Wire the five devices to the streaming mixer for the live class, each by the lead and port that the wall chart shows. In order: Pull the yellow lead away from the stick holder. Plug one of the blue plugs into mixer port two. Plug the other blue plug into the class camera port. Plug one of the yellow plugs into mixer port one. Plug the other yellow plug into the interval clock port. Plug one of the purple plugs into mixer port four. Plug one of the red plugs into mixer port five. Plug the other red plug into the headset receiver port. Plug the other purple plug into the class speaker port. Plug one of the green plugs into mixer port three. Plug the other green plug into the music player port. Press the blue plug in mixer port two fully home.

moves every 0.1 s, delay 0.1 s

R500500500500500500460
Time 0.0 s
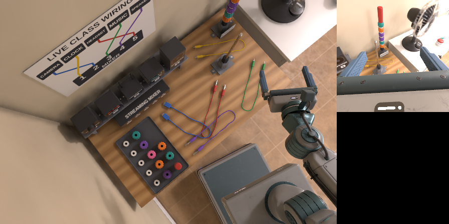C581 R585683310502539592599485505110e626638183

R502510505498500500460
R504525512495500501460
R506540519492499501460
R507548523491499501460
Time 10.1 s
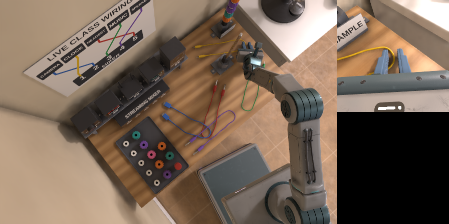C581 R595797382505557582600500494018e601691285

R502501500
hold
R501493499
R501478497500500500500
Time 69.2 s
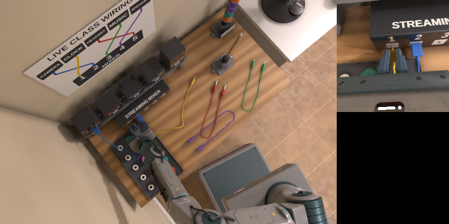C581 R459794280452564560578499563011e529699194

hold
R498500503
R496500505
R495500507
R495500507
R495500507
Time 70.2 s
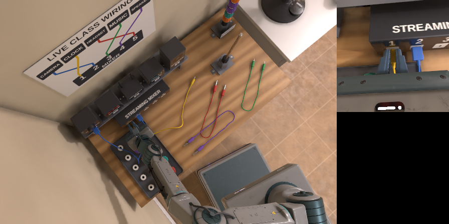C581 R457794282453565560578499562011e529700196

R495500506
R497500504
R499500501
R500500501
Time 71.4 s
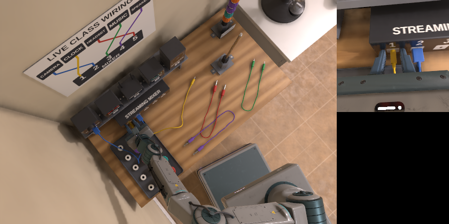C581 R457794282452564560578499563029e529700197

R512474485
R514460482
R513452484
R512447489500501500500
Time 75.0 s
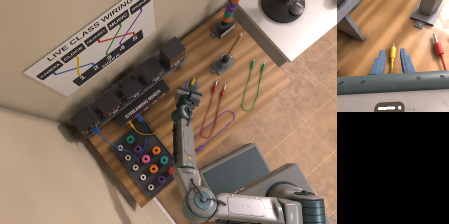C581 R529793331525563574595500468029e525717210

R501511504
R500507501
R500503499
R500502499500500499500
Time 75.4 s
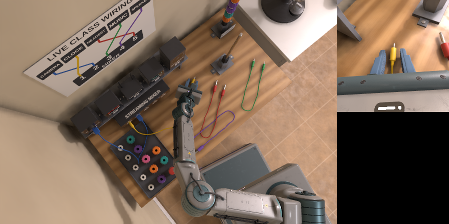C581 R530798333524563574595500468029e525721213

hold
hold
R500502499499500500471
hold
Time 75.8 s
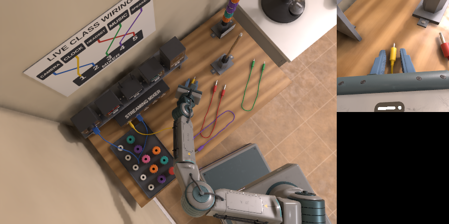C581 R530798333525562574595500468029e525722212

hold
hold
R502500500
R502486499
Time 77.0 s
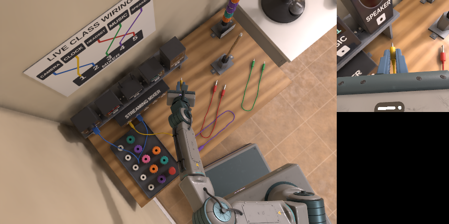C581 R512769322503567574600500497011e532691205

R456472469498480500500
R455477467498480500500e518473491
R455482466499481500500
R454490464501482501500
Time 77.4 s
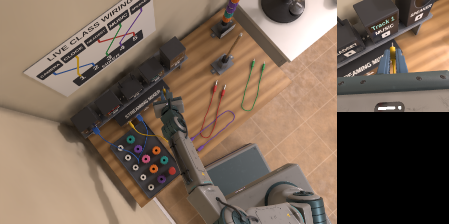C581 R494759309482569570597500525011e541677201

R453496462502483502500
R454504461503484502500
R456508461503486502500
R457513461504487503500
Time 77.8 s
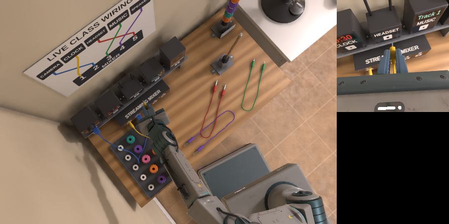C581 R476758294465566566589500546011e543674196

R457515465504487503500
R459519476504489503500
R463521490503492502500
R471520504
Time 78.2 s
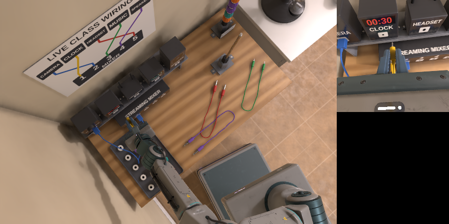C581 R459764282452561563580500560011e539681191

R480516513500498501500
R491509511
R497504505
hold
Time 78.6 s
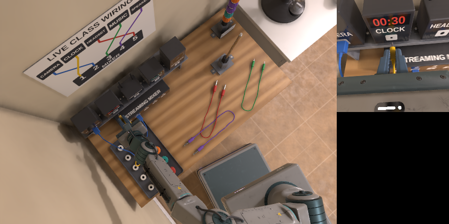C581 R451770285450560562578501562011e534689196

hold
hold
hold
hold
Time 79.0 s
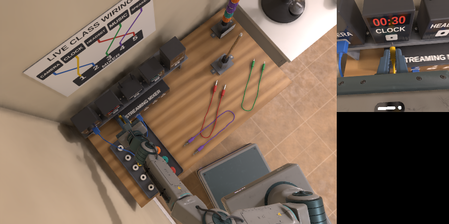C581 R451770285450560562578501562011e534689196

R499498502
R497496503
R496497504
R496499504
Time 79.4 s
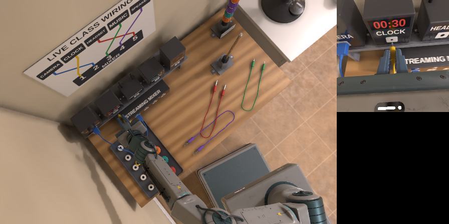C581 R450769286450560562578501562011e534689197

R497500505
R496500506
hold
hold
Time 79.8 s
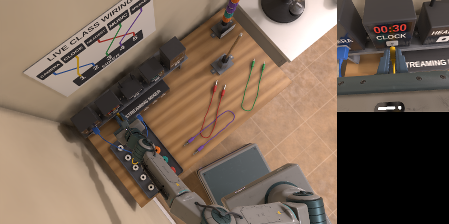C581 R449769288450560562578501562011e533690199

hold
R498500503
R496500505
R495500506
R495500506
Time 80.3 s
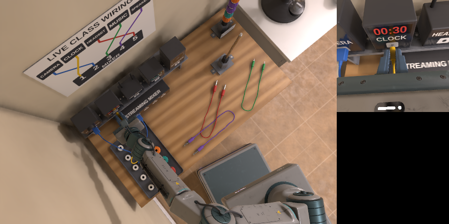C581 R448769289450561562578501562011e533690200

R495500506
R494500508
R494500509
R493500509
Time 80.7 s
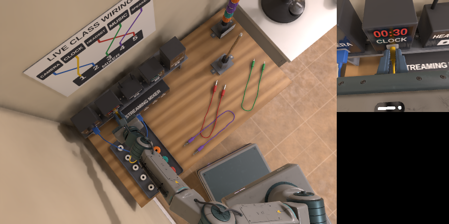C581 R447769290450561562578501562011e532691201

hold
hold
R497500504
R500500501
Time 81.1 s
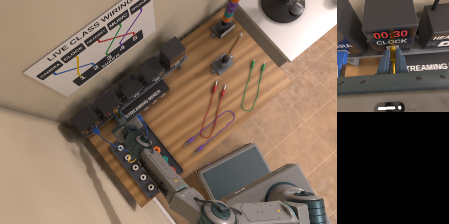C581 R447769290451562561578501562011e532691202

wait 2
R500500502
R500500501
R500500500500500500500
hold
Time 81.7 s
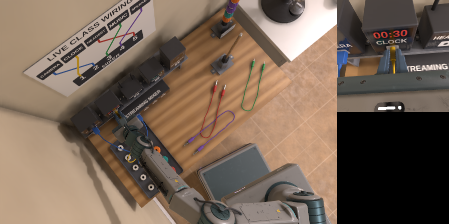C581 R447769290450561562578501562011e533691202

hold
hold
R500500501500500500517
hold
hold
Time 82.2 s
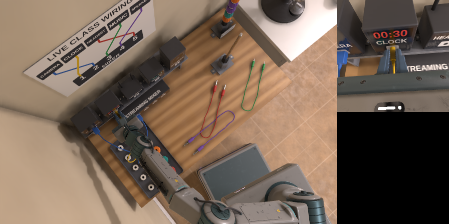C581 R447769290450561561578501563016e533690202

hold
R501499499
R507492493501499500500
R515482486501498500500
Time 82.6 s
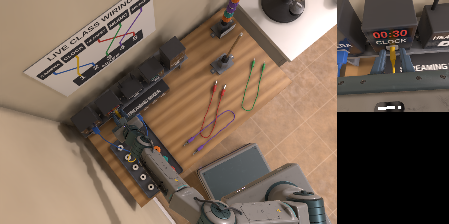C581 R447769290450561561578501563028e533690202

R526481483500493500500
R534489486500487500500
R540500490499481499500
R542506490499477499500e539459549
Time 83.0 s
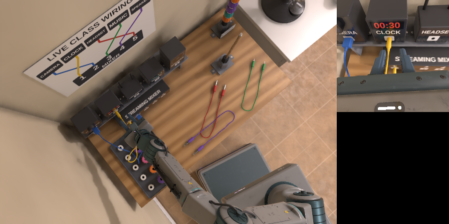C581 R458763284442560555569500572028e540677201

R545508490499474499500
R547509489499473499500
R549508489499473500500
R550509489499472500500
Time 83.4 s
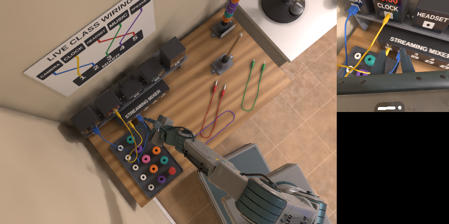C581 R477766280428561532540499591028e556663221

R550511489499472500500
R551511490499472499500
R552511491499472499500
R553511492499472499500
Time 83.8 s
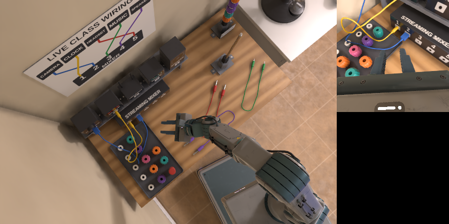C581 R497770275421561503503499600028e569659236

R554513493499472499500
R554513494499473499500
R553513495499474500500
R551512496499475500500
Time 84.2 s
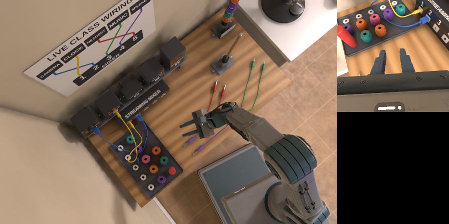C581 R518774272426562474466499594028e575661246

R546515497499477499500
R539517498500480499500
R527522499500486500500
R515525499500493500500
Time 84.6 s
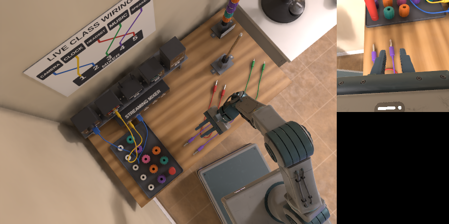C581 R535781271437562453440499580028e577666256

R506519500
R501508500500499499500
R500501500
hold
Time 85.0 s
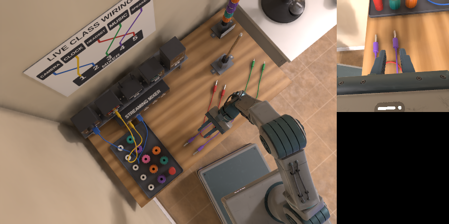C581 R537787271439562451437500577028e576672261

hold
hold
R488506493
R477512487499501501500
R473518484
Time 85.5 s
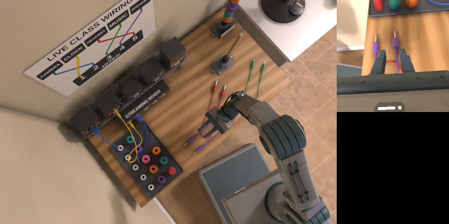C581 R536787270440563451437500577028e575672260

R479519487
R486518491500501500500
R492515495
R497511498
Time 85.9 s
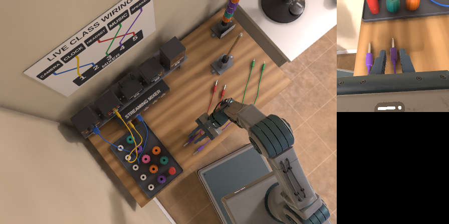C581 R527795265439562451437500578028e570678261

R499507500
R500504500
hold
hold
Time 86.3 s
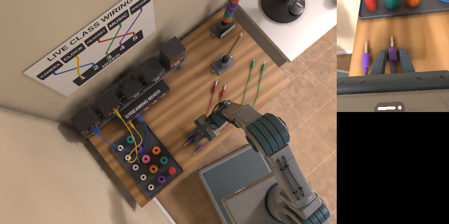C581 R526798264438561451438500578028e569680263

R500502500500500499472
hold
hold
R501502499
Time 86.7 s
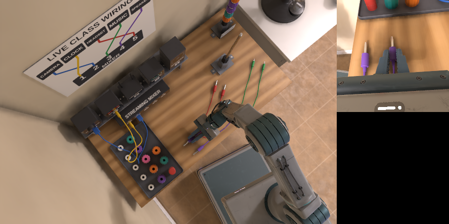C581 R526798264438561451438500578014e569680263

R498495500500502499500
R493482503500506499500
R484474508501511500500
R477477513501516500500
R470483517500521499500
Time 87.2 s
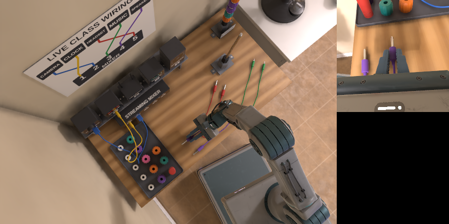C581 R523792266435562456444500583014e571675259

R465484521500525499500
R463483522501527499500
R464484523501528499500e493487478
R467487522501528500500
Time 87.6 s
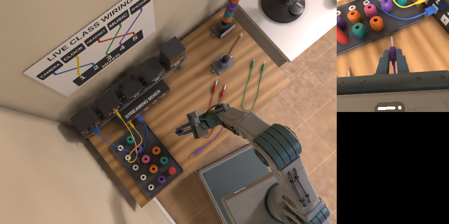C581 R510785274425563479474500596014e571669253

R471491522501529500500
R477494521501529500500
R482497519501529500500
R488503518501528500500e470504466
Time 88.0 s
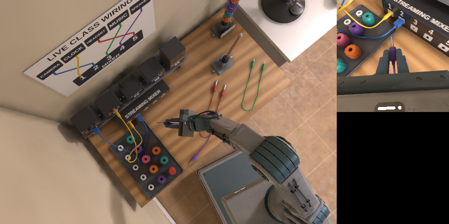C581 R498781282423563510513500599014e566666245

R494507517501528500500e461510457
R498510516502528501500e458516451
R502512515502528501500e458522449
R503513514502526501500e460527449
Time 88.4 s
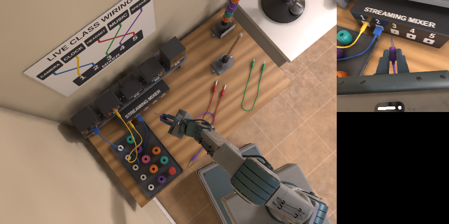C581 R494783289432563538549500587014e553669230

R502514513502524501500
R500517513502519500500
R497522513502512500500
R497520510501506500500
